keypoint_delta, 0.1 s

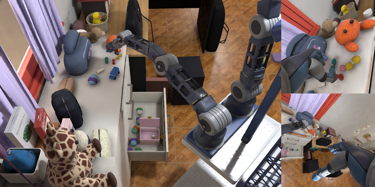R 362 550 1096, 0 100 0, -69 0 73, 81, tips 13 -10 103, 18 89 104, 3 90 105, -11 90 102. L -218 1091 1242, -6 100 4, 85 7 -52, 19, tips 14 -18 90, 14 -63 91, 5 -37 62, -8 -34 55. Camera 1885, -3 77 64, 100 3 0

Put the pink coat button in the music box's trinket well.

R500500500500500500500500500 L499516501505500498497500502t500503500i500500500m500500501r500500500
